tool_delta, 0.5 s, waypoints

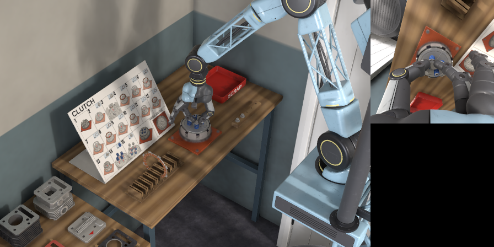R 56 1370 1648, 0 100 1, -98 0 21, 7, tips 0 -17 176, 30 95 176, 0 13 178, -30 95 176. Base. Camera 1486, 1 65 76, 100 -1 0

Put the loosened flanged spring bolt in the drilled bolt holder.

R500500501500501388493t500509496i500500500m500486494 B500500500
